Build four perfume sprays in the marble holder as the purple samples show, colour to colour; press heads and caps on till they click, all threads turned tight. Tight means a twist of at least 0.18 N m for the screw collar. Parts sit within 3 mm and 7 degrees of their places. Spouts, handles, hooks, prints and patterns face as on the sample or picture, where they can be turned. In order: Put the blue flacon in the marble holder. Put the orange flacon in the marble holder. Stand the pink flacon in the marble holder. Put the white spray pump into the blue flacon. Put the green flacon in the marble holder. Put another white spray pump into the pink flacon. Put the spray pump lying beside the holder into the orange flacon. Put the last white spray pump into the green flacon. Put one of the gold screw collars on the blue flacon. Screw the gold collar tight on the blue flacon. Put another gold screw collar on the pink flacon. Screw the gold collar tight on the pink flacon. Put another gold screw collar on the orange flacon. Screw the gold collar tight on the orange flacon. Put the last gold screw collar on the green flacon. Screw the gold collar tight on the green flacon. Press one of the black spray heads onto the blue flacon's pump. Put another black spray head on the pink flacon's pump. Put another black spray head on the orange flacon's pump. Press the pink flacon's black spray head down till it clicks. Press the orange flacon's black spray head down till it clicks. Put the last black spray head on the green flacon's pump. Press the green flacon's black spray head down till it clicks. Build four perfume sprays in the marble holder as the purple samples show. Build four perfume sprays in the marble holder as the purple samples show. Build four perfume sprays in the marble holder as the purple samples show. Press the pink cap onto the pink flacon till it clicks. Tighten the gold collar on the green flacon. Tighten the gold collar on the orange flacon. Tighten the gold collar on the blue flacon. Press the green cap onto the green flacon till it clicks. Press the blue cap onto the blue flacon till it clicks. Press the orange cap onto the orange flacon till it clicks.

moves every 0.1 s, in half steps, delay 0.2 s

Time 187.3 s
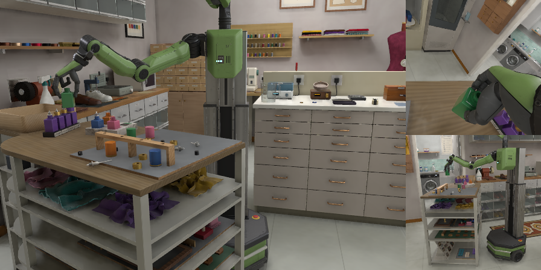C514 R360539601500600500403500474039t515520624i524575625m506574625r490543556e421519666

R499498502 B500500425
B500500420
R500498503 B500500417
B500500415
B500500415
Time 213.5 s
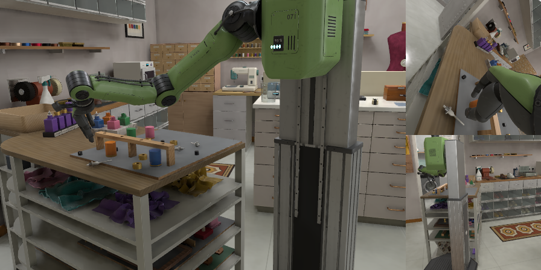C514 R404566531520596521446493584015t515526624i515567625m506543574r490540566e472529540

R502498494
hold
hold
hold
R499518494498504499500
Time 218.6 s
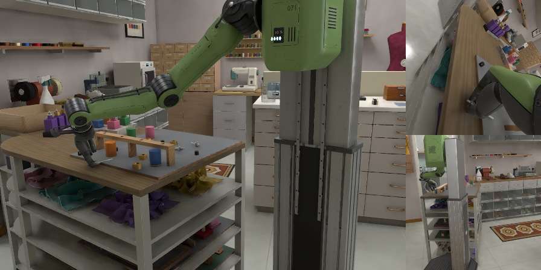C514 R403590531524597510454502589003t515532625i516557626m506543574r490540566e474529532

Rm500500497r500500497
Ri502489496m500500497r500500497
Rt501511497m500500497
Rm500500497r500500497
hold
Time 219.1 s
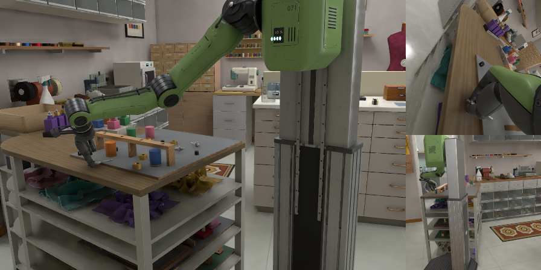C514 R403590531524596510454502589001t515534624i516555625m506544570r490541562e474529532

Rm500500497r500499499
Rr500499501
hold
Rr500499501
Rr500499501
Rr500499501
Rr500499501
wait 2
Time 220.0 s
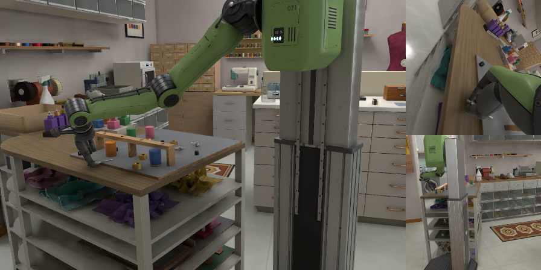C514 R403590531524596510454502589001t515534624i517555625m506544565r490538561e474529532

hold
R496488495499500504500
R485476490498500510500
R470462487496500517500
R461454483492500521500
R451448476489500526500
R445448471487500530500
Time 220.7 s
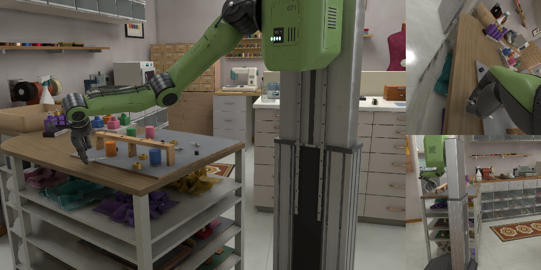C514 R397586529516598508453501589001t515534624i517555625m506544565r490538561e473528532

R441450469484498533500
R441454466483496535500
R444458466483496535500
R445458464483496532500
R447460461481496531500
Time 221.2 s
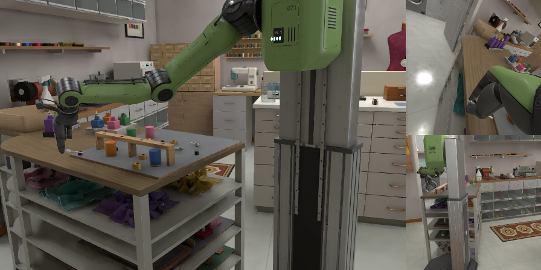C514 R381574522490599495452499588001t515534624i517555625m506544565r490538561e470524532

R450460460481496531500
R456464462482496529500
R462464464482496526500
R468468465484498523500
R473472469486498520500
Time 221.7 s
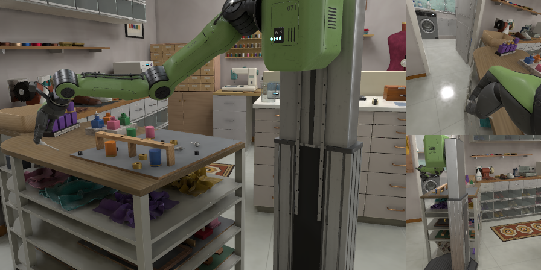C514 R368563513465591478449501586001t515534624i517555625m506544565r490538561e469522532

R483482476492498511500
R493492483
hold
hold
hold
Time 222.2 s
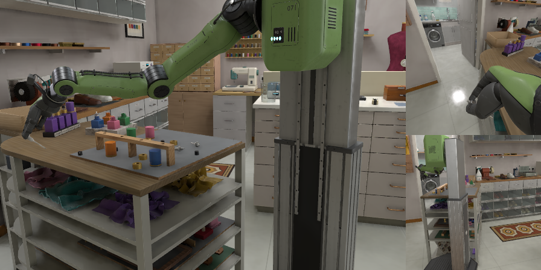C514 R363559509457585471448503585001t515534624i517555625m506544565r490538561e468521532

hold
R499494484
R497494483
R497492481499498502500
R497492481
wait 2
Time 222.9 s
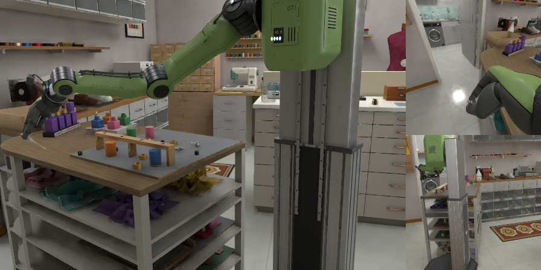C514 R362559509457585470448503585001t515534624i517555625m506544565r490538561e468521531

hold
B500500497
B500500490
B500500485
B500500488
B500500490
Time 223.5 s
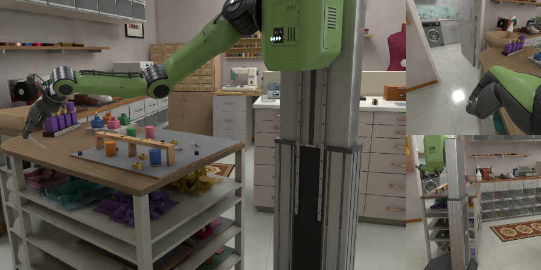C514 R362559512457586471449503586001t515534624i517555625m506544565r490538561e468521532

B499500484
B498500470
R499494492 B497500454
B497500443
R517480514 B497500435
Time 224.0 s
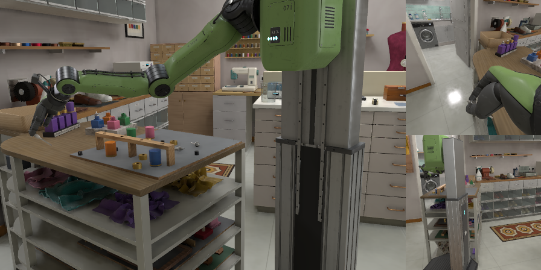C514 R362560524456586475455503589001t515534624i517555625m506544565r490538561e470521538

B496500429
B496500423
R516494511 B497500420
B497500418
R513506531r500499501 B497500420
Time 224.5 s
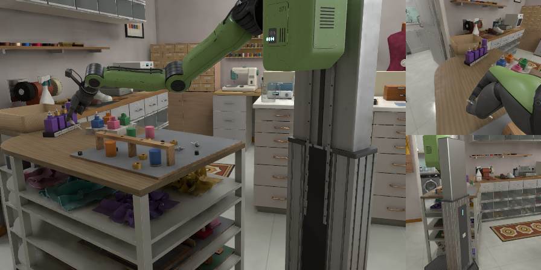C514 R374558576449585487477502597001t515534624i517555625m506544565r490538561e481521564

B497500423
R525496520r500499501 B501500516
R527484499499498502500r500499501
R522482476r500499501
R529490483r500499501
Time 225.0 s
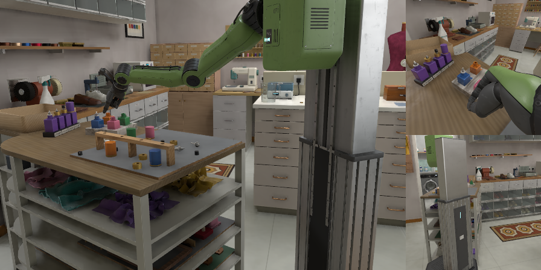C514 R386559613447585493493504600000t516539623i518550623m506544565r490537563e495519585

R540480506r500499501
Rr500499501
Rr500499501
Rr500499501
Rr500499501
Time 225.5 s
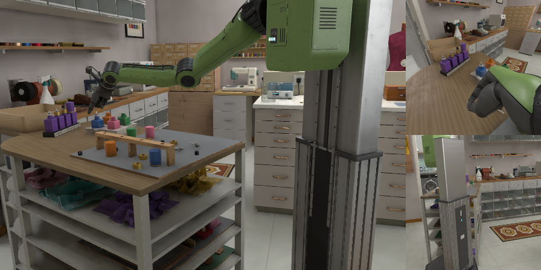C514 R384557600447585493489502599000t516539623i518550623m506544565r490535564e489519577

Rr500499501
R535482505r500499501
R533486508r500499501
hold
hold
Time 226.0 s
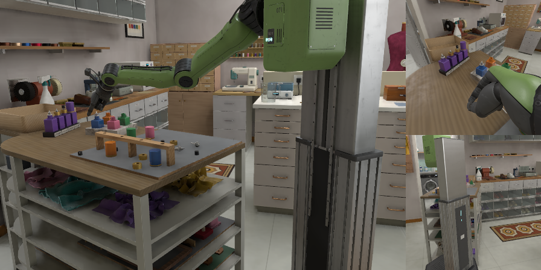C514 R382559601448585492489502599000t516539623i518550623m506544565r490533566e488519577

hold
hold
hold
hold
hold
